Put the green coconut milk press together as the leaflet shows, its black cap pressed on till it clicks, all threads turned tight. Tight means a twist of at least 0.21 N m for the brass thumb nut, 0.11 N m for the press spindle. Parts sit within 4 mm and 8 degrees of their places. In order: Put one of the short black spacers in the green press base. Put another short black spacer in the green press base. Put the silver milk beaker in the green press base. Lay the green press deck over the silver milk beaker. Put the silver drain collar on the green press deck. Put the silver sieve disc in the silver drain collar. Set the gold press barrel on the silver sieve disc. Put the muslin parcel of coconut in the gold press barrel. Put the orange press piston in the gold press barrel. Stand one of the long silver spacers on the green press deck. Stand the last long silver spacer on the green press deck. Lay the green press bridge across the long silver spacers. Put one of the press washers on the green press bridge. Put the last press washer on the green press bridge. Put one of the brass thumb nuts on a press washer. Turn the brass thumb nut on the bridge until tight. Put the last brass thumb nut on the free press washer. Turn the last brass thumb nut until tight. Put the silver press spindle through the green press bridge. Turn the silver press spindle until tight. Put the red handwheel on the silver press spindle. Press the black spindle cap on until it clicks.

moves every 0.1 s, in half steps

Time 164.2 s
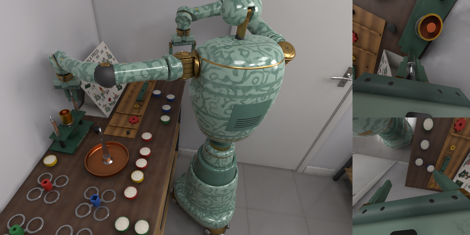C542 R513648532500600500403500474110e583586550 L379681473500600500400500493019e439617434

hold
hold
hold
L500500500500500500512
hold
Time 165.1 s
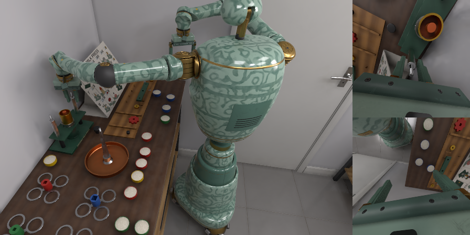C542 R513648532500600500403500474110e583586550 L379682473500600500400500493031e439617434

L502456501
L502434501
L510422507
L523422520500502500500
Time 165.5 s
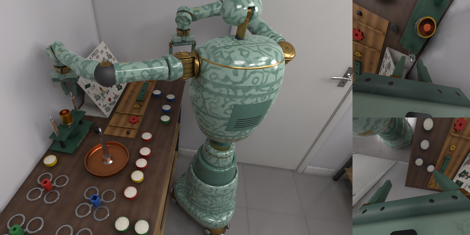C542 R513648532500600500403500474110e583586550 L379669474500600500400500493031e439615433

L539436538500504500503
L556458556498504499500e498504503
L567480570498504499500e498502506
L573498576498506499500e496498512
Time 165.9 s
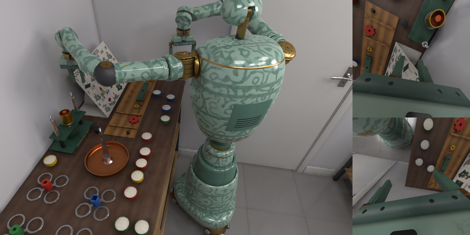C542 R513648532500600500403500474110e583586550 L390659484500600499400500496034e439615433

L575518576498506499500e493502515
L575532576498506499500e491508521
L573546572500506497503
L571556568500506497500
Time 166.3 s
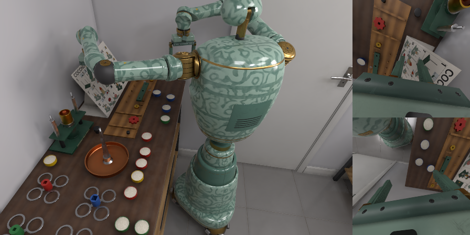C542 R513648532500600500403500474110e583586550 L405665500500600498400500500036e438616437

L569558568500506500503
L569560568500504500500
L567560567500504500500
L567560567498506499500
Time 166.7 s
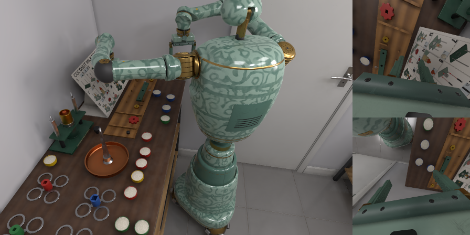C542 R513648532500600500403500474110e583586550 L419678514500600497400500504039e435619445

L567558567500506497500
L567558567501506498500
L567558567500506500504e496528568
L568558565500506500500
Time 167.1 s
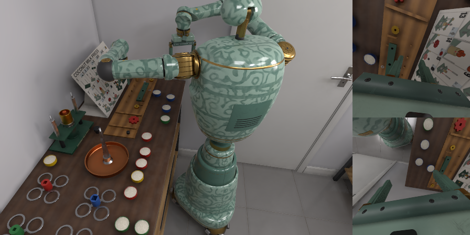C542 R513648532500600500403500474110e583586550 L432689527500600496400501508042e433626459

L567558567500504500500
L567560567500504500500
L564556564500506500500
L559550558
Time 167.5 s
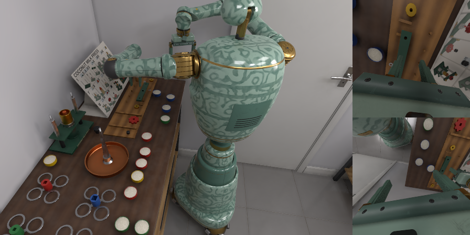C542 R513648532500600500403500474110e583586550 L446702541500600495401501511043e436634476

L546538545500504500503
L532526530
L518516516
L508506506
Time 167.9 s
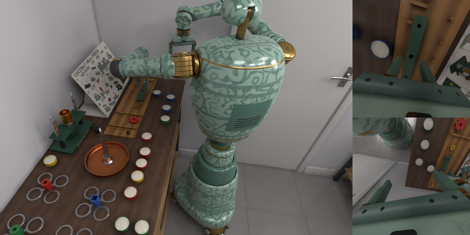C542 R513648532500600500403500474110e583586550 L455710550500600494401501514046e439639485

hold
hold
hold
L498506499
L498516499
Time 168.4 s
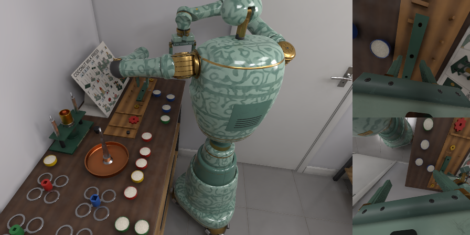C542 R513648532500600500403500474110e583586550 L455711550500600495401501514046e439639485

L500528500
L501536498500502503500
L501536498
L498528499
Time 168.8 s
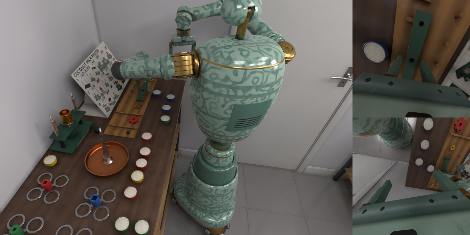C542 R513648532500600500403500474110e583586550 L455718550499600495401500514046e440642486

L498518499
L501508498
hold
hold
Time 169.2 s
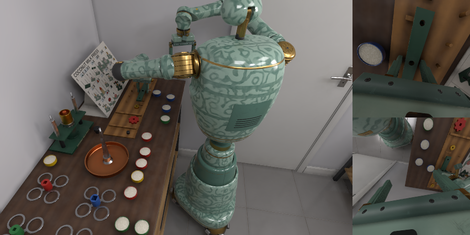C542 R513648532500600500403500474110e583586550 L455721550499600495401500514046e440643486

L500498500500500500460
L500500500500500500460
L500500500500500500460
L501500498500500500490
L501500498500500500490
L501500498500500500490
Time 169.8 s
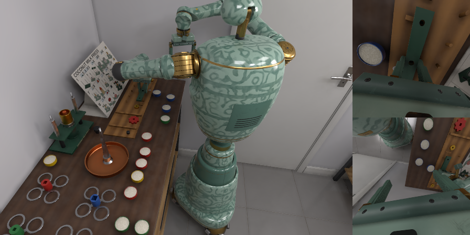C542 R513648532500600500403500474110e583586550 L455721550499600495401500514032e440643486

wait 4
L500488497
L496476495
L490458487
L481448473
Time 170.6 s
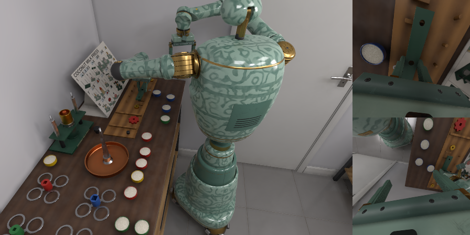C542 R513648532500600500403500474110e583586550 L454717549499600495401500514032e439641484

L470440454501500498500
L458438440
L448442427
L444448419500502500500
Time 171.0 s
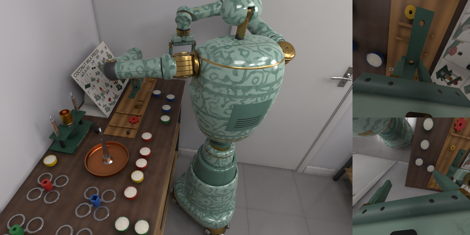C542 R513648532500600500403500474110e583586550 L445705537500600496401500514032e435633470

L442450415
L439450415502502501500
L439452415
L440452414
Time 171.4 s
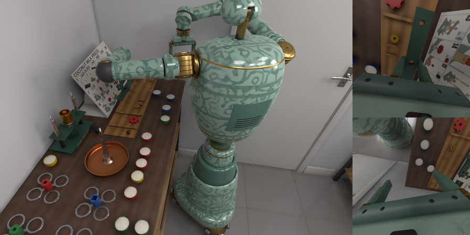C542 R513648532500600500403500474110e583586550 L433695519499600497401500516032e434623451

L440452414500500500500
L439450415
L439452415500502500500e524468433
L442452415e527474435
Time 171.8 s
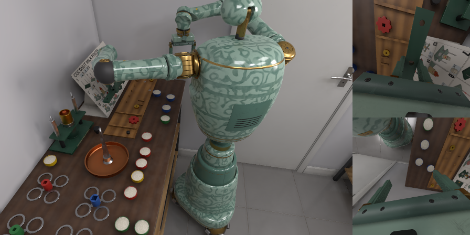C542 R513648532500600500403500474110e583586550 L421687503500600497401500517032e438614435

L442452415
L441452416502500501500
L441452416
L439452415500500500500
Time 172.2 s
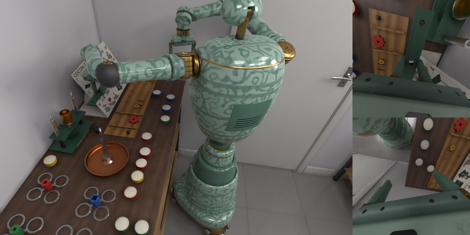C542 R513648532500600500403500474110e583586550 L407677483500600498402500518032e445609423

L440454414500502500500e520492470
L440458414e517500475
L440462414
L442466418
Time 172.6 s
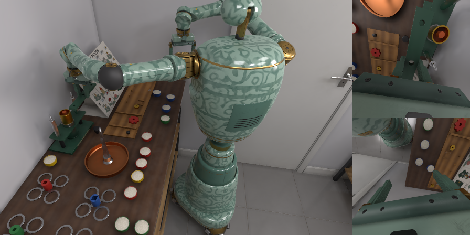C542 R513648532500600500403500474110e583586550 L394668465501600499402501519032e448609418

L449472425502500501500
L458476437
L470482457
L482488474499502502500
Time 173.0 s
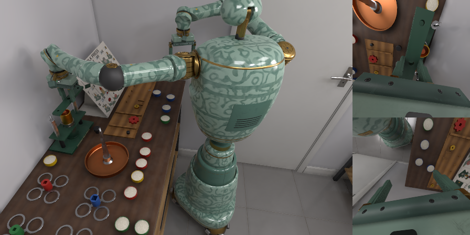C542 R513648532500600500403500474110e583586550 L384664451501600500402501519032e448609418

L491492488
hold
hold
hold
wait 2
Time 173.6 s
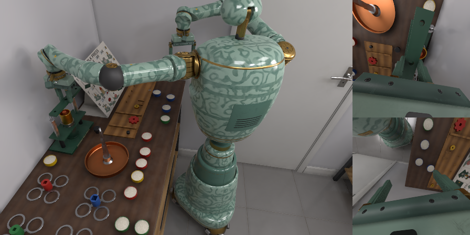C542 R513648532500600500403500474110e583586550 L383663450500600500402500520032e448609418

L503496500
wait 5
L502494501
hold
L503494500
L503494500
hold
hold
L496496502
L489496501
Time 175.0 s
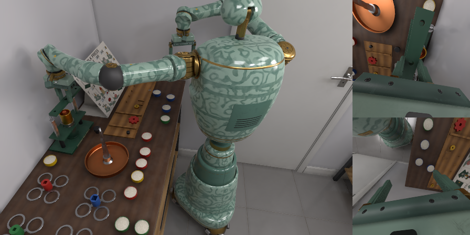C542 R513648532500600500403500474110e583586550 L382663450500600500402500520032e448609418

L479496504
L472496506498500499500
L471498505
L474502505
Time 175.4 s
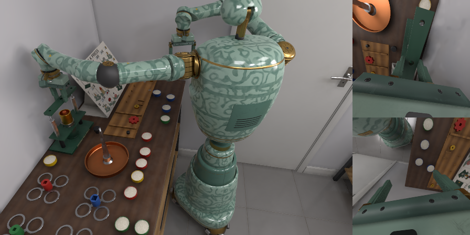C542 R513648532500600500403500474110e583586550 L376664451501600499402501520032e444611424

L482504504
L493506502
L500508500
L503508500
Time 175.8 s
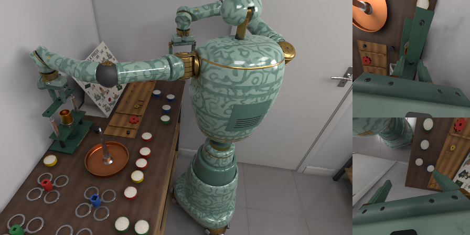C542 R513648532500600500403500474110e583586550 L374666452501600499402501520032e442612427

L502506501
L501506498
L501504498
L503500500
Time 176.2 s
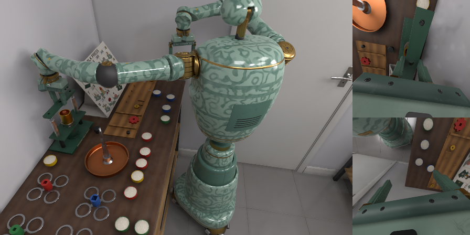C542 R513648532500600500403500474110e583586550 L374669452501600499402501520032e442612427

hold
hold
hold
L501506498
L501514498
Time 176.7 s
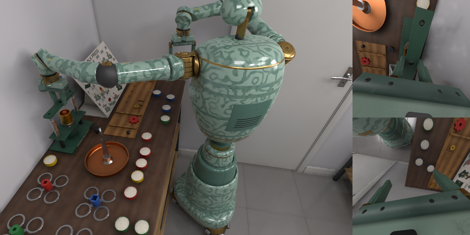C542 R513648532500600500403500474110e583586550 L374670452501600499402501520032e442613427

L503514500
L503510500
hold
hold
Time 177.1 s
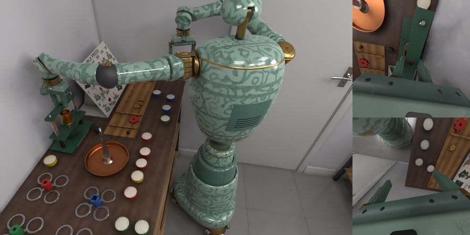C542 R513648532500600500403500474110e583586550 L374673452501600499402501520032e442613427

hold
L503500500
L503504500
L502504501
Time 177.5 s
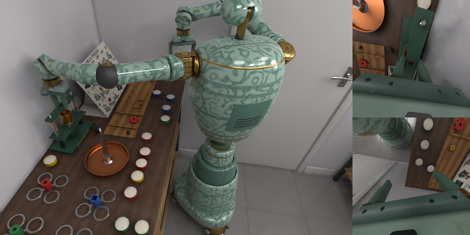C542 R513648532500600500403500474110e583586550 L374674452501600499402501520032e442613427

L502502501
hold
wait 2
L501496498
L501500498500500500511
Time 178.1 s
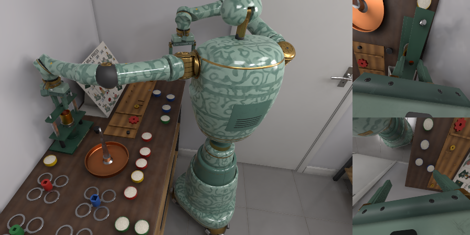C542 R513648532500600500403500474110e583586550 L374675452501600499402501520032e442613427

hold
hold
hold
hold
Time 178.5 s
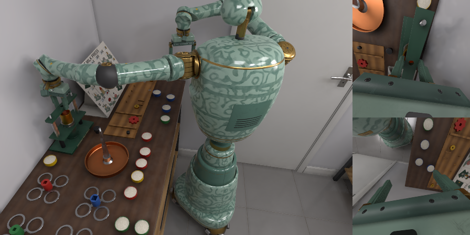C542 R513648532500600500403500474110e583586550 L374675452501600499402501520044e442613427

hold
L503496500
L502486501
L506474505
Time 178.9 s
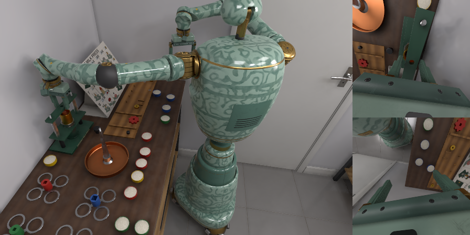C542 R513648532500600500403500474110e583586550 L375674452501600499402501520043e442613427

L517462518e505494491
L530456533e508492486
L545466553e509488485
L559482568500498500497e508490486
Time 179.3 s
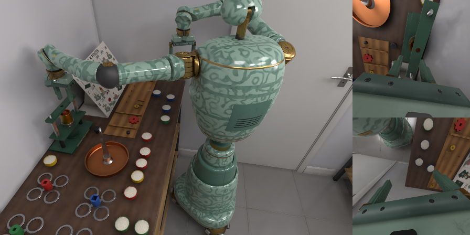C542 R513648532500600500403500474110e583586550 L380666459500600499402501520043e444611424

L567504577e507490490
L570520579501500498500e501496498
L570534579
L571540582
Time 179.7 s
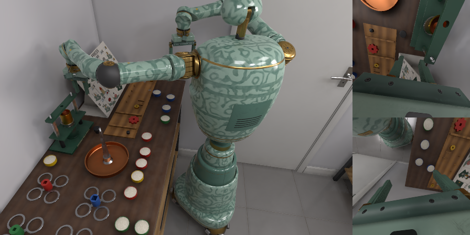C542 R513648532500600500403500474110e583586550 L395669475500600499402500519040e444610423

L570542579
L570542579501500498497
L569542581
L569542578
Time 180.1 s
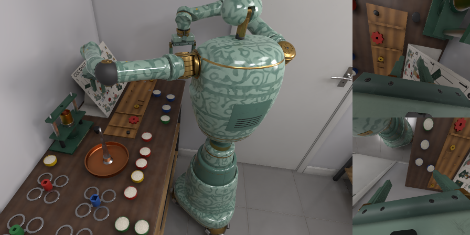C542 R513648532500600500403500474110e583586550 L407677490501600499402501519037e441611429

L569540578
L569540578
L567540580
L569540578500500500497
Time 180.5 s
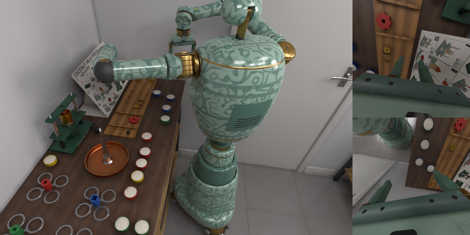C542 R513648532500600500403500474110e583586550 L422687507501600499402501519037e436617440

L569540578
L569542578500500500497
L569540578
L569540578
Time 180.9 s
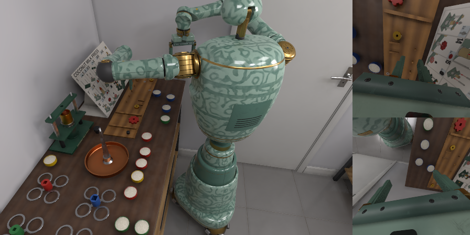C542 R513648532500600500403500474110e583586550 L438697526501600498402501519033e434626456

L569540578e502540585
L569540578
L567538580502500501497
L567540577
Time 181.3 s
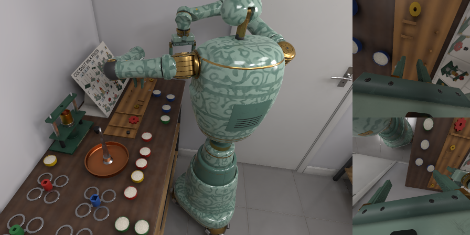C542 R513648532500600500403500474110e583586550 L453706543500600498402501519030e436635475

L562538570
L555532563
L540524546
L525514530
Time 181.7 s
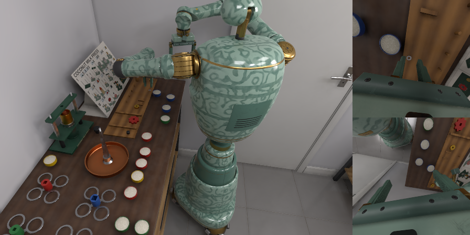C542 R513648532500600500403500474110e583586550 L464713556500600498402500519030e441642490

L513506513
hold
hold
hold
hold
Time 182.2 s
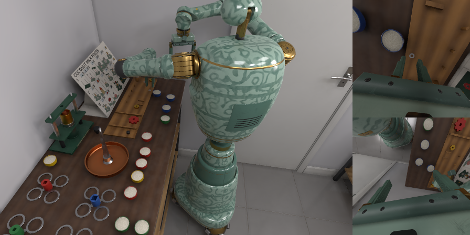C542 R513648532500600500403500474110e583586550 L466714558500600499402500519030e442643492

hold
L498500499
hold
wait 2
L500506500500502500497
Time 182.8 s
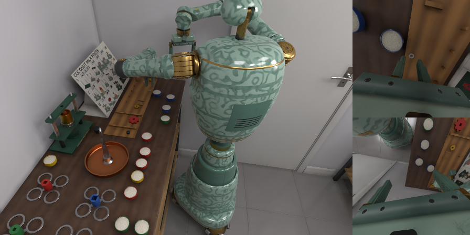C542 R513648532500600500403500474110e583586550 L465714558500600499402500519030e442643492

L498514499
L500522497
L500526497500500500497
L498526499
